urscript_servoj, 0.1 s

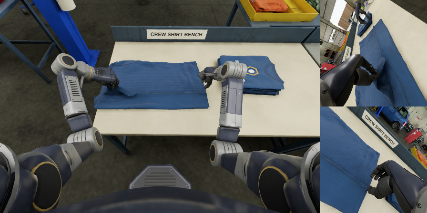R joints 10 25 -2 87 9 -76 -12, 570 -240 107, 0 1 -100, 100 9 0, 25, tips 15 26 124, 21 67 125, 4 67 125, -12 67 122, -28 69 109. L joints 19 35 2 73 41 -98 -92, 548 246 114, 23 0 -97, -22 97 -5, 0, tips 13 -44 124, 22 -46 124, 9 -55 128, -13 -46 121, -28 -49 110. Torso joints 641. Base. Head 0 60. Camera 101 0 685, 49 0 -87, 0 -100 0
servoj([0.1725, 0.4435, -0.0311, 1.5215, 0.1596, -1.3320, -0.2129]) # right
rq_move(187) # right
set_thumb([0.015, 0.026, 0.124]) # right
set_index([0.021, 0.067, 0.125]) # right
set_middle([0.004, 0.067, 0.125]) # right
set_ring([-0.012, 0.067, 0.122]) # right
set_little([-0.028, 0.069, 0.109]) # right
servoj([0.3305, 0.6051, 0.0332, 1.2810, 0.7089, -1.7168, -1.6057]) # left
rq_move(255) # left
set_thumb([0.013, -0.044, 0.124]) # left
set_index([0.022, -0.046, 0.124]) # left
set_middle([0.009, -0.055, 0.128]) # left
set_ring([-0.013, -0.046, 0.121]) # left
set_little([-0.028, -0.049, 0.110]) # left
set_torso([0.641])
set_base([0.000, 0.000, 0.0000])
set_head([-0.0010, 1.0503])

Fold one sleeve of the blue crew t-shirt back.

servoj([0.1726, 0.4430, -0.0310, 1.5225, 0.1597, -1.3326, -0.2130]) # right
rq_move(188) # right
set_thumb([0.015, 0.027, 0.124]) # right
set_middle([0.004, 0.068, 0.125]) # right
set_ring([-0.013, 0.066, 0.122]) # right
servoj([0.3102, 0.6624, 0.0421, 1.1970, 0.6915, -1.6607, -1.5400]) # left
set_thumb([0.020, -0.079, 0.104]) # left
set_index([0.018, -0.027, 0.115]) # left
set_middle([0.005, -0.038, 0.119]) # left
set_base([0.000, 0.000, -0.0001])
